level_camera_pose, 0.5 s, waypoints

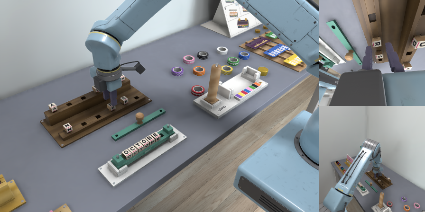R -131 514 659, 0 100 0, -66 0 75, 29. Camera 575, 1 63 78, 100 -1 0
R467628415500600500434500575029

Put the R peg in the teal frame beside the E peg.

R467634415500600500434500575029
